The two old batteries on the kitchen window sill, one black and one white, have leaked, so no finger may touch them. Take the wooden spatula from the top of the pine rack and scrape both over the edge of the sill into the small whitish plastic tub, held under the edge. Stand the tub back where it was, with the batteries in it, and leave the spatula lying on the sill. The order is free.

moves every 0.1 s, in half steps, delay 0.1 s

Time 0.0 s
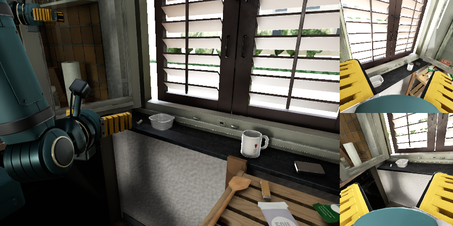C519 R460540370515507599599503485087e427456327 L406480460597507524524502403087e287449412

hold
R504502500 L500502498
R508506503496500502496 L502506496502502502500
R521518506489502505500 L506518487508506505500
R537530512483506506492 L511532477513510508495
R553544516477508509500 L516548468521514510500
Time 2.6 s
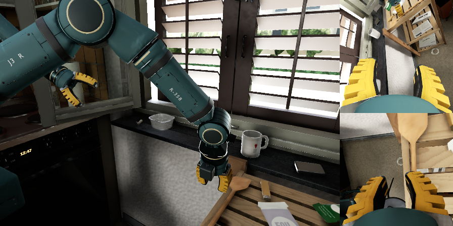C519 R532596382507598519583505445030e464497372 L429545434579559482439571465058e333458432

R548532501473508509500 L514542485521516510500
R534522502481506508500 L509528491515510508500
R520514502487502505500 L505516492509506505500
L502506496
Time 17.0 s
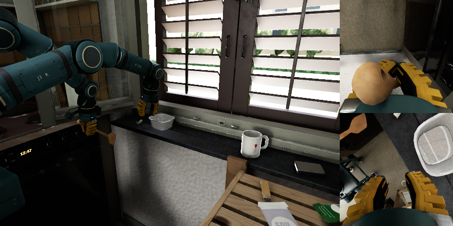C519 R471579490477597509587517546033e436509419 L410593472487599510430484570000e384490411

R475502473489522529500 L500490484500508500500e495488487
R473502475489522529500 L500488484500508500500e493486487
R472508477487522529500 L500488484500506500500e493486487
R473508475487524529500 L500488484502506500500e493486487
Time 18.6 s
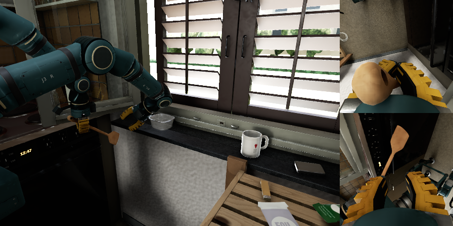C519 R452584472420557519552582474033e448509408 L410584459490599512446484583000e379479401

R480504484489522529500 L500488482500506500500
R478504483487524527500 L500488484500506500500
R478506483487522527500 L500488484500506500500
R476508485489522529500 L500490486500506500500
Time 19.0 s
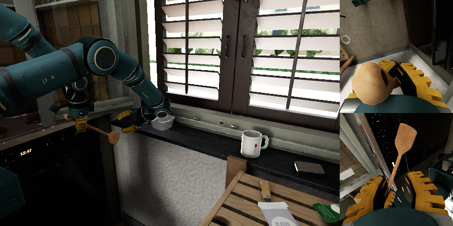C519 R448585469414542529529587459033e451508405 L409581455490599513450484585000e377476398

R476510485489522529500 L500490486500506500500
R476512481489524529500 L500492486500506500500
R474510483489522529500 L499492488500506500500
R474512483489522529500 L499492490
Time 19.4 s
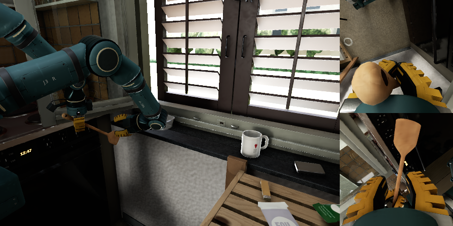C519 R443587465413527540503586450033e454509402 L409579452491599513454484587000e375474396

R474514483489522529500e521510478 L501494492500504500500
R476514483489522527500 L501496494
R480512484491518523500 L500496496
R483510488492516519500 L500498498502502500500
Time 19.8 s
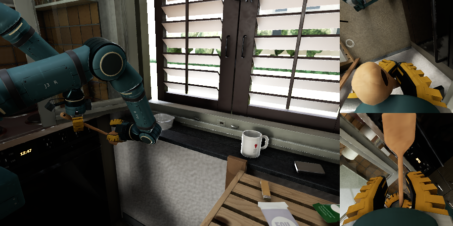C519 R438590462416513552478580445033e457511398 L409578450491599513456484589000e374473395

R489508493494510513500 L500498498
R494504497497504508500
R496502498
hold
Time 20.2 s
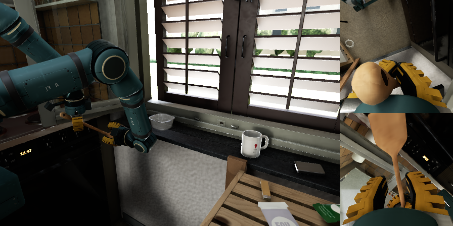C519 R435591461418508557468576443033e458512397 L409578450491599514457483589000e374473395

hold
hold
R498500504500500500497
R493500505
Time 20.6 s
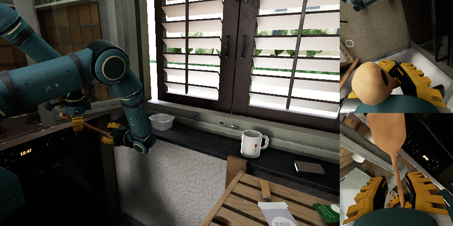C519 R435591460418508557468576443033e458512397 L409578450491599514457483589000e374473395

R487500511
R480502514500500500494
R476504515
R474504515500500500496
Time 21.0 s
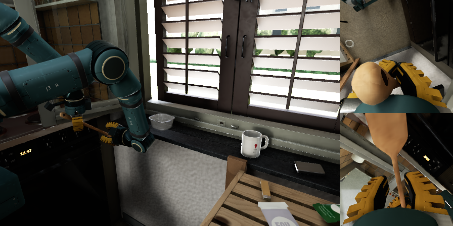C519 R432591463418508557468576443028e457513399 L409578450491599514457483589000e374473395

R476502517
R478502516500502500497
R483502512
R489500507
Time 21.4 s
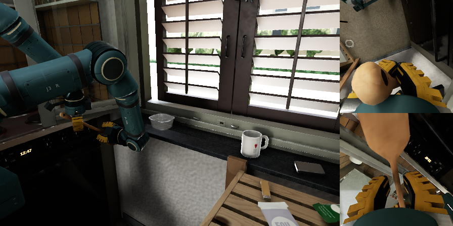C519 R427592466419508558467576444026e456513401 L409578450491599514457483589000e374473395

R496500504
hold
hold
hold
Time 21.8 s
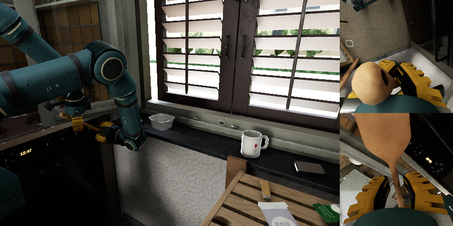C519 R426592467419508558467576444026e456513401 L409578450491599514457483589000e374473395

R500500498500500500474
hold
hold
hold
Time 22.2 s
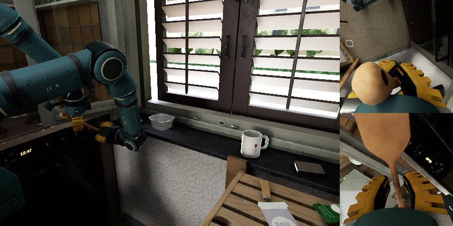C519 R426592467419508558467576444026e456513401 L409578450491599514457483589000e374473395

hold
hold
R500500502
hold
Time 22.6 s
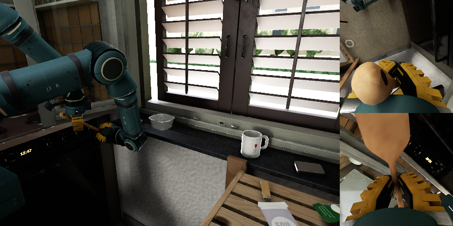C519 R426592467419508558468576444009e456513401 L409578450490599514457483589000e375473395

hold
hold
R500500500500500500513
hold
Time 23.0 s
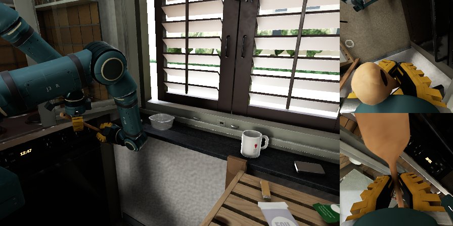C519 R426592467419508557468576444008e456513401 L409578450490599514457483589000e375473395

hold
hold
hold
hold
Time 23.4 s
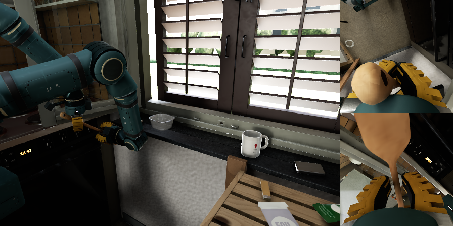C519 R426592467419508557468576444021e456513401 L409578450491599514457483589000e374473395

R498500502
R496502504
R493502505500500500479
hold
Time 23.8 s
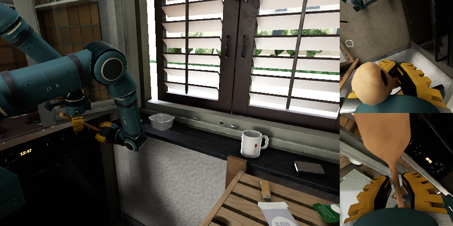C519 R426592467419508557468576444021e455514402 L409578450491599514457483589000e374473395

hold
hold
hold
hold
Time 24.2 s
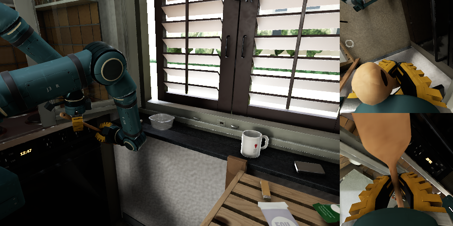C519 R426592467419508557468576444009e455514402 L409578450491599514457483589000e374473395

R500500500
hold
hold
L500500500500500500531
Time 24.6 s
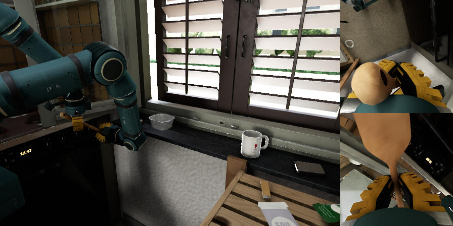C519 R426592467418508557468576444009e456514402 L409578450491599514457483589000e374473395

hold
hold
hold
hold
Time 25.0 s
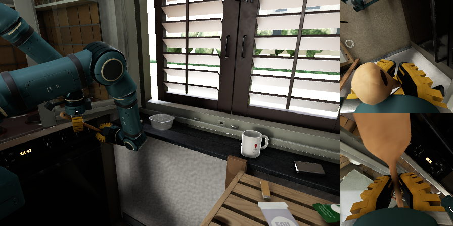C519 R426593467419508557468576444008e455514402 L409578450490599514457483589031e374473395

hold
R502498500500500498500 L500502500498498498500
R504496502505498492500 L502504500498494498500
R506494505510498485500 L504506500496486496500
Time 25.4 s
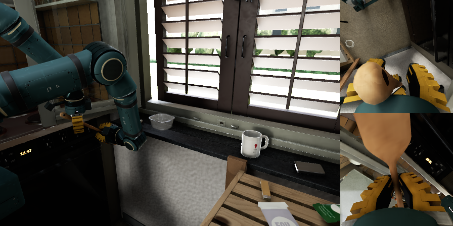C519 R426592467419508557469577444008e455513402 L409578450491599513456484588039e374473395

R509494507514498479500 L506510501495480493500
R511492507519498476500 L508514505491478491497
R511490509519496474500 L511516507489476489500e503510525
R511488509519496472500 L513516510489476489500e503510530
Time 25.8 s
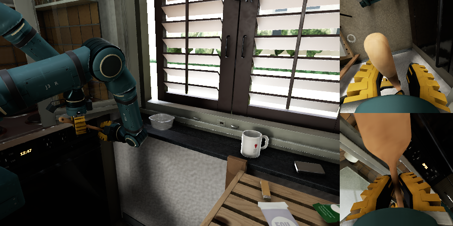C519 R428591469419514557482587453008e455510401 L411581451495600507443491582038e375475399

R509488507521496472500 L515514512487478488496e500508536
R509488505521496472500 L519512514487478487500e497504546
R507488507519496472500 L520512518486480484496e494506550
R507488507519498472500 L522510521486482484492
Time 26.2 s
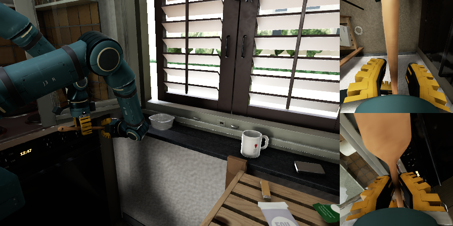C519 R430588470421522558502594467008e453505400 L414584453503600498430503572034e375476408

R508490505519498474500 L522508523484484484500
R508490505517498478500 L522506521485486486496
R504492502512496483500 L516502518489490489500
R502494502509498489500 L511500509493494493500
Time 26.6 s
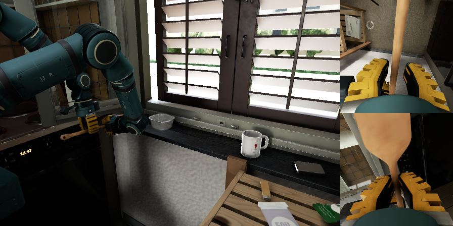C519 R431586472425529559521596480008e453502398 L419585458515598488424519562028e373478417

hold
L502500500
hold
hold
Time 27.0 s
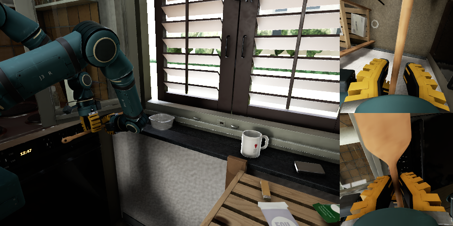C519 R431586472425529560523596482008e453501398 L420585459516598487423521561028e373478419

L502502498500496500491
L502502498500494500472
L502502498
hold
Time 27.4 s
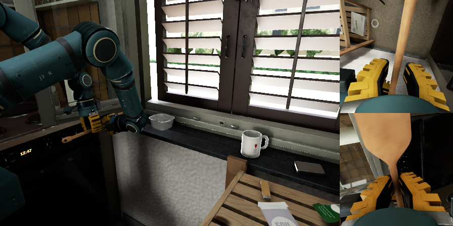C519 R431586472425529560522596482008e453501398 L420585458516598487422521559015e373478418

hold
hold
hold
R500498500500500500516
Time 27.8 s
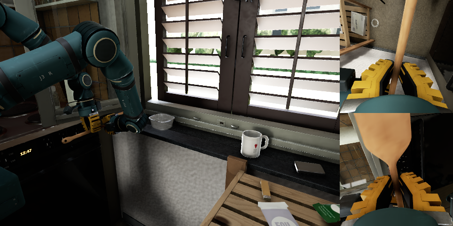C519 R431586472425529560523596482008e453501398 L420585458516598487422521559009e373478418

hold
hold
hold
hold
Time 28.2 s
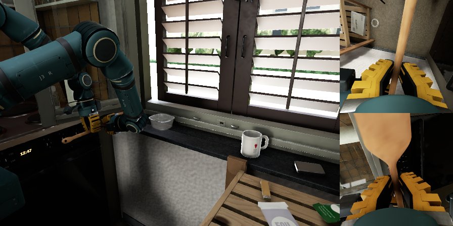C519 R431586472425529560523596482012e453501398 L420585458516598487422521559009e373478418

hold
hold
hold
R502500496
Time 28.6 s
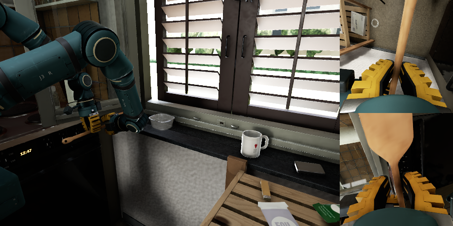C519 R431586472425529560523596482024e453501398 L420586458516598487422521559009e374479418

R507498493
R518496486
R529492479500502500505
R543490477498504500500
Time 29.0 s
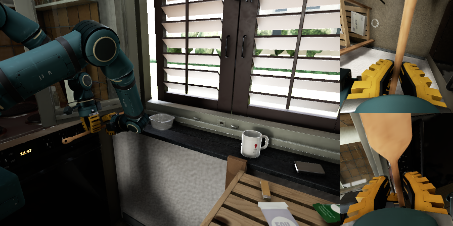C519 R434585470425529560523596482024e454500396 L420586458516598487422521559009e374479418

R553490478496508500506
R558492488494516497500
R561494499490524497500
R562496507488530499500
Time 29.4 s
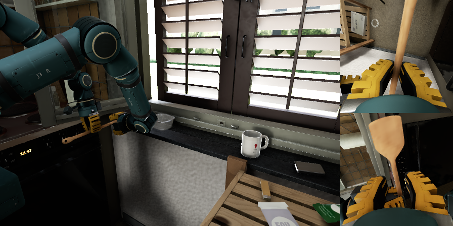C519 R445583466431532565522595477032e455498392 L420586458516598487422521559009e373479418

R557498510488534499500 L502500504500498500500
R551502514488536499500 L505504509500496502500
R542502517486536496500 L506506515502494504500
R532504518486534498500 L508508521503492506500
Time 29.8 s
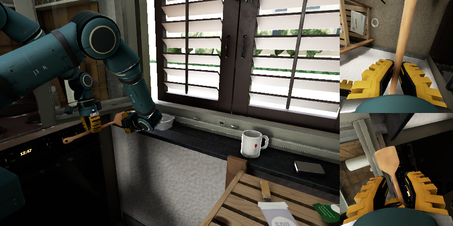C519 R456583468448539576516592464032e455495389 L421586459515598487421520557009e375480418

R524504519486534498500e485480504 L509510525503490506500
R518504518486534498500 L511512525503490506500
R514504520486534498500 L511512525503488506500
R510502521484536498500 L511512527503488506500
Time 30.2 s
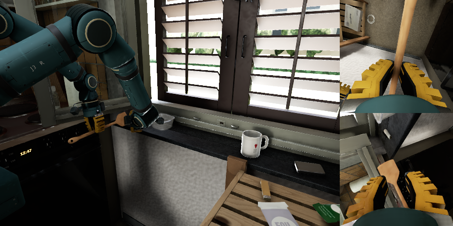C519 R461584473471548583505587451032e452491390 L423589465511599491415514551009e379485418

R509502523484536498500 L513510528503488506500
R509500525484534500500 L511510527503490506500
R509500527484534500500 L511512527503490508500
R511498527482532500500 L511512527503488508500
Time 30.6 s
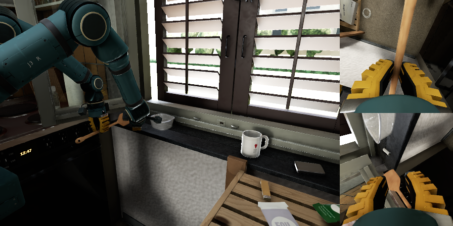C519 R463584478492558581492581442032e448488393 L426591471506600493411509544009e383491419

R513498530482532502500 L511512525503488506500
R519494530481532504500 L511510525505490507500
R519494532479532504500 L511510525505490507500
R522494533479530506500 L509510523503490506500
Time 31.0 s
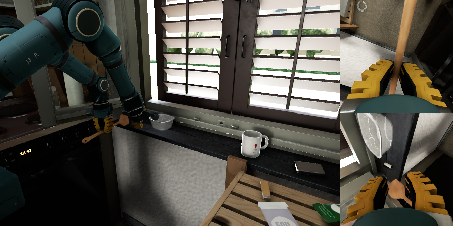C519 R466584483506567574478573435032e443486397 L428593475502600496408503538009e386498420

R522496535477530507500 L508506519502492504500
R528498535477530507500 L507504511
R530498534475528507500 L506502505502498500500
R529500531475524509500
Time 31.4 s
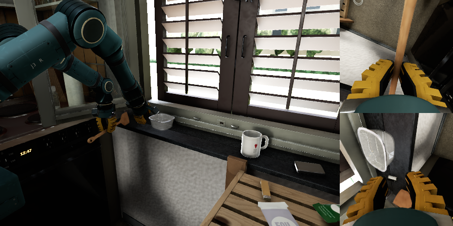C519 R471583491516579560460561431032e448493398 L429594479499600497406500534009e387502422

R527504529472522513500 L500500502
R523510529472520513500
R519512526472518513500
R515512526472516513500
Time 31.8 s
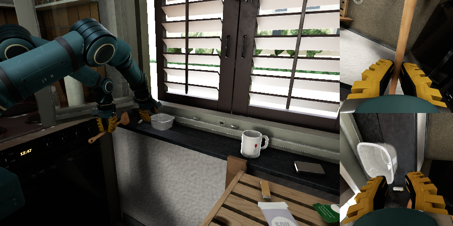C519 R477584497517590540445543428032e450505404 L429594479500600498406500533009e387502422

R514512522475514511500
R512512517477510509500
R509510513481508508500
R505506507489506505500
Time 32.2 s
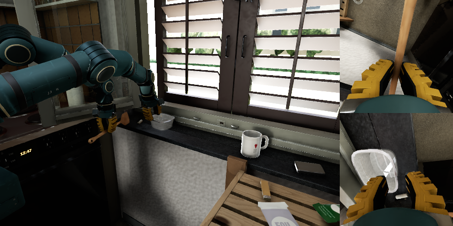C519 R479587501512597522435525428032e445519414 L429594479500600498406500533009e387502422

R502502502496504502500
hold
hold
hold
